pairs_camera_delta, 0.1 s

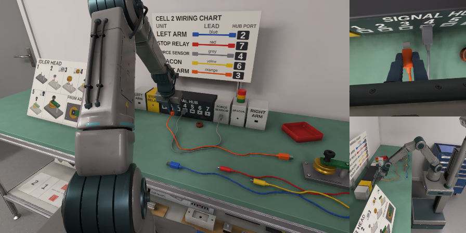R -7 -25 948, 18 62 76, 93 15 -35, 16. Base. Camera 468, -2 -89 -46

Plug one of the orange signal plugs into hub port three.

position x=+1 y=+6 z=+4 rotation rx=+0.2 ry=+0.2 rz=+0.0 grip=-16 | base forward=+0 left=+0 turn_left=+0.0
